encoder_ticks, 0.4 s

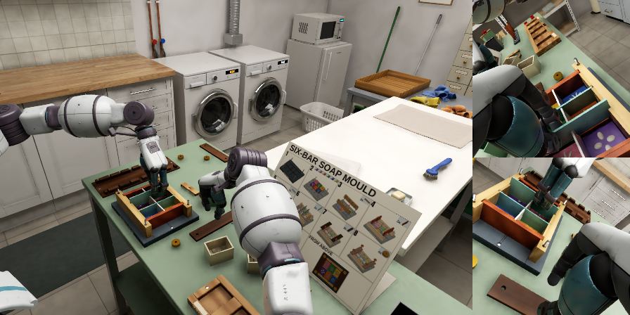R joints 122 57 -73 105 108 -70 -29, 720 -183 75, 0 0 -100, 26 97 0, 14, tips 22 34 153, 23 82 155, 8 54 93. L joints 132 41 -87 99 125 -71 -52, 689 35 82, -2 -3 -100, 29 96 -4, 0, tips 22 -49 153, 34 -68 154, 10 -67 155. Torso joints 257. Base. Camera 116 -646 728, 72 46 -52, 56 -83 4
3436,2695,1219,3240,3273,1252,1721,14,22,34,153,23,82,155,8,54,93,3554,2518,1063,3176,3472,1242,1458,0,22,-49,153,34,-68,154,10,-67,155,257,0,0,2048

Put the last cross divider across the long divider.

3435,2693,1218,3237,3273,1252,1720,14,21,33,153,23,82,155,8,55,93,3540,2519,1054,3179,3462,1256,1448,0,22,-60,149,33,-63,153,9,-60,152,257,0,0,2048
